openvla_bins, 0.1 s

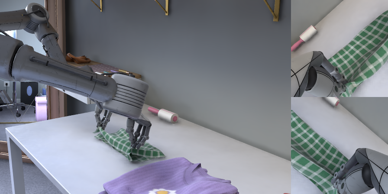R -45 178 1396, -19 98 11, 76 7 65, 0, tips 19 51 132, 27 55 136, 5 46 133, -11 51 132. L -195 127 1590, -22 97 14, -86 -12 -50, 0, tips 18 -49 133, 28 -59 137, 6 -45 131, -11 -51 131. Base. Camera 588, 0 -97 -26

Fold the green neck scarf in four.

128 130 128 128 130 128 0 128 128 128 128 128 128 128 128 128 128 128 128 127 131 128 128 128 128 0 128 128 128 128 128 128 128 128 128 128 128 128 128 128 128
